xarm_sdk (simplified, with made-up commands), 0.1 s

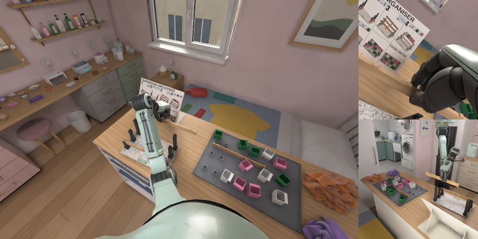R 611 333 291, 3 -1 -100, 98 -17 3, 2, tips 19 46 149, 31 67 150, 7 68 149, -14 51 67. Base. Camera 105 28 904, 64 24 -73, 35 -94 0
arm.set_servo_cartesian([611.5, 332.9, 290.8, 178.4, 0.5, 80.1])
arm.set_gripper_position(18)
arm.move_thumb(19.3, 46.1, 148.6)
arm.move_index(31.4, 66.7, 150.2)
arm.move_middle(7.4, 68.5, 149.4)
arm.move_ring(-13.5, 50.8, 67.5)
base.move(0.0, 0.0, 0.0)

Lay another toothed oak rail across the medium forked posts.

arm.set_servo_cartesian([592.6, 380.5, 303.7, 178.4, 0.5, 80.4])
arm.set_gripper_position(0)
arm.move_thumb(22.3, 66.8, 141.1)
arm.move_index(28.9, 55.6, 146.1)
arm.move_middle(6.9, 58.6, 144.5)
arm.move_ring(-13.5, 50.8, 67.4)
